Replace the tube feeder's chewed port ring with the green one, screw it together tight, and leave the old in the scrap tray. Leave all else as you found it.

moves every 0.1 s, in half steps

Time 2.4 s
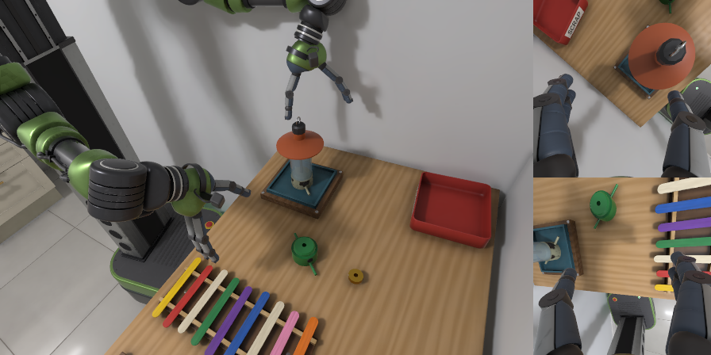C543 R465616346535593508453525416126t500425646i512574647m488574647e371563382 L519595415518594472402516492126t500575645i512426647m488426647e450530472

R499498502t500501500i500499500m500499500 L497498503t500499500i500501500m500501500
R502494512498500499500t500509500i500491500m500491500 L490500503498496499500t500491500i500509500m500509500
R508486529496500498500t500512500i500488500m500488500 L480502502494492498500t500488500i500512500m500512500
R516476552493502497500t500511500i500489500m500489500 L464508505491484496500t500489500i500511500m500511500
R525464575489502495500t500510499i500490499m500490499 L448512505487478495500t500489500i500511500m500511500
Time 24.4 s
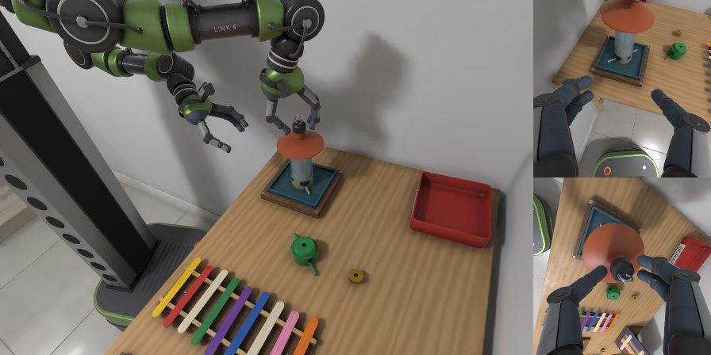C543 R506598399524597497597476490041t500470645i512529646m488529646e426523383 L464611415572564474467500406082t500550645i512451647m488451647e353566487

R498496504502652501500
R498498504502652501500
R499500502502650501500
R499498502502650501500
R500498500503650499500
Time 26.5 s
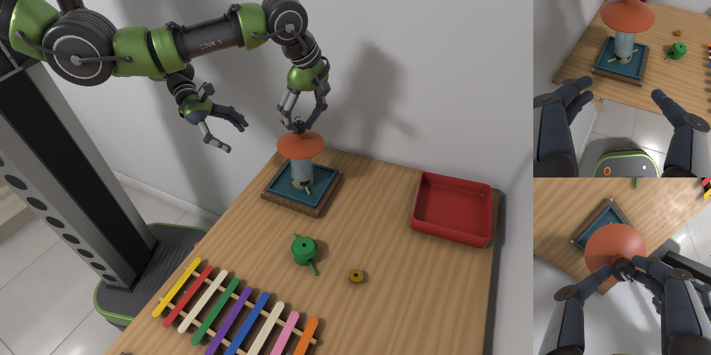C543 R507597399480598491410478462026t500478646i512521646m488521647e417536382 L464611414572564474467500406082t500550645i512451647m488451647e353566486

Rt500522489i500485494m500484493
R496498498500496500500t500528486i500479492m500478492
R496496498500474500500i500480492m500479492
R496496500500444500500t500527487i500479491m500478491
R495496502500408500500
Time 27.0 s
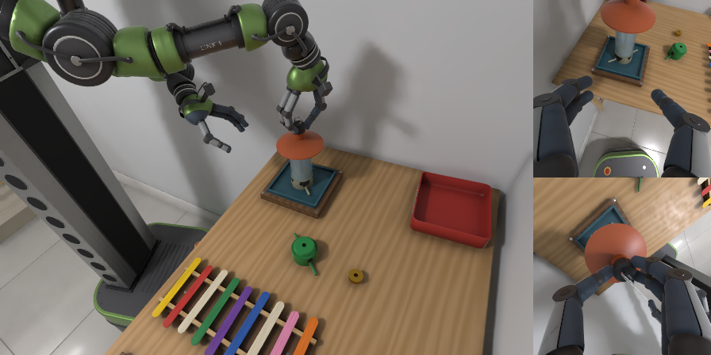C543 R507598399480598490413478455022t500481643i512520645m488520645e417536382 L464611415572564474467500406082t500550645i512451647m488451647e353566487

R495496502500382500500t500526488
R493496501500366500500i500478492
R493496501500360500500
R491496501500360500500
R492496499500360500500
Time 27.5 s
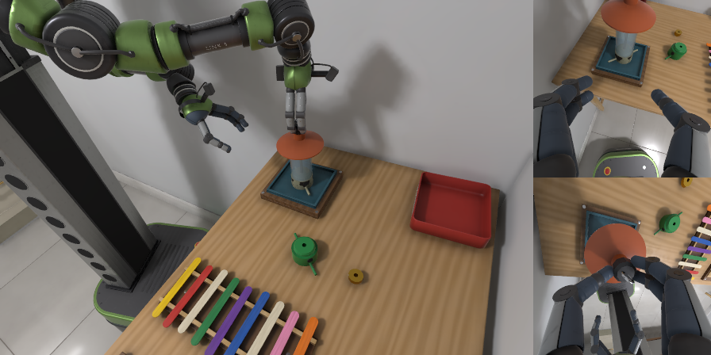C543 R506598400498597477488477403022t500481643i512520646m488520645e420532381 L464611415572564474467500406082t500550645i512451647m488451647e353566487

R493496497500360500500
R493496495500358500500
R493496495499358502500
R491498494499358502500
R494498493497358501500
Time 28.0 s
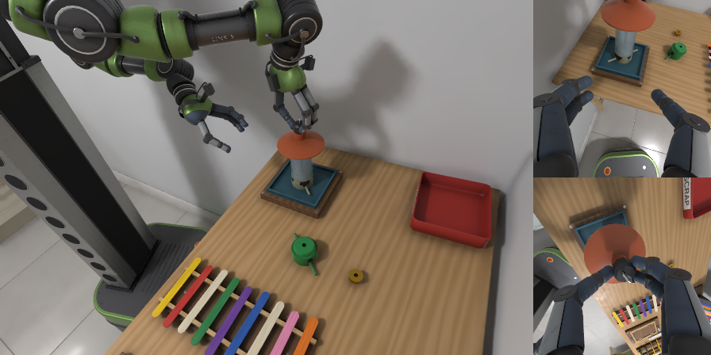C543 R506597399517597485570477432022t500481643i512520646m488520645e425526382 L464611414572564474467500406082t500550645i512451647m488451647e353566486

R494498493497360501500
R496498494497360501500
R497498492498360499500
R499496493498358499500
R499498493496358498500
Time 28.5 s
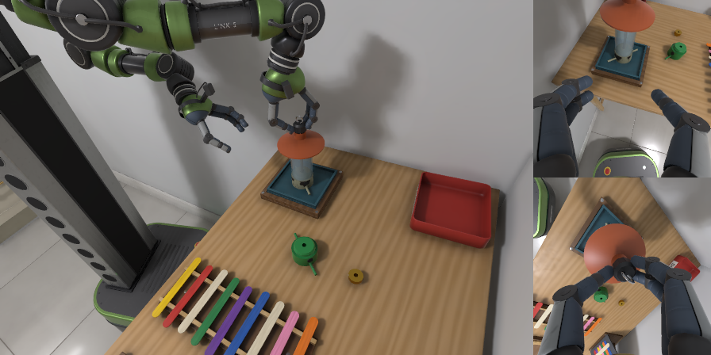C543 R506597399522597507594477524022t500481643i512520646m488520645e426523384 L464611414572564474467500406082t500550645i512451647m488451647e353566486

R502496494496358498500i500478490m500478491
R503496493496358498500
R504496495496358498500
R504496495499358497500
R503496497499358497500
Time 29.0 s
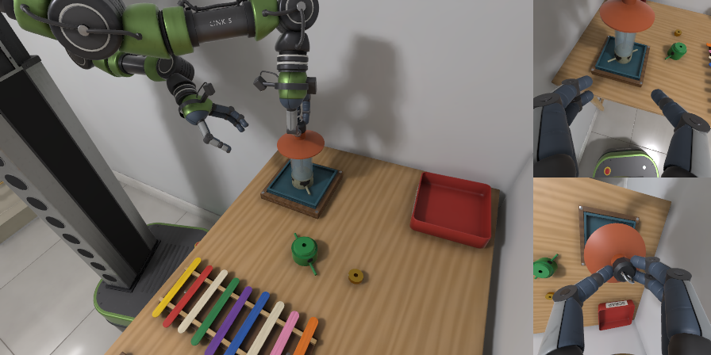C543 R506597398504597523519477596022t500481643i512520646m488520645e423527385 L464611414572564474467500406082t500550645i512451647m488451647e353566486

R503496499499358497500
R502496501499358497500
R501496503499360497500
R501496503499360497500
R499496502499362497500
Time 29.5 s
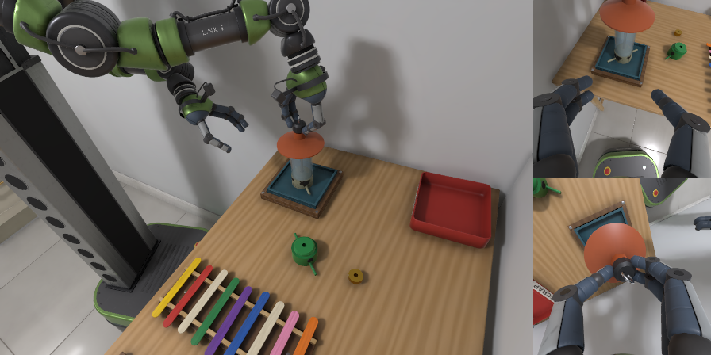C543 R507597399485597517435477572022t500481643i512520646m488520645e419533384 L464611414572564474467500406082t500550645i512451647m488451647e353566487

R499496502499374497500
R499496502501392498500
R500496500500430500500
R501496498500464500500
R499496497t500525489i500477490
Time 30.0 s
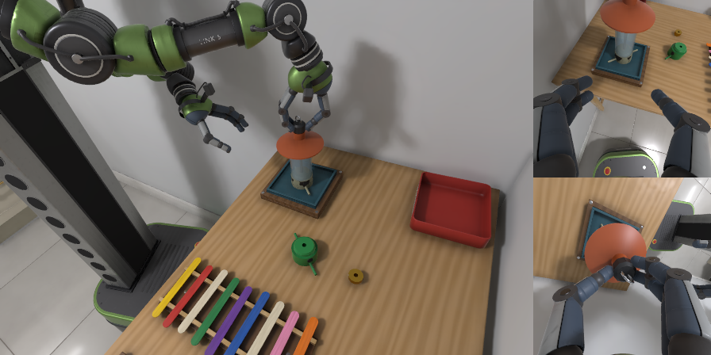C543 R507597399478598501403478506022t500481643i512520646m488520645e417535383 L464611415572564474467500406082t500550645i512451647m488451647e353566487

hold
hold
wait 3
R496494498
hold
hold
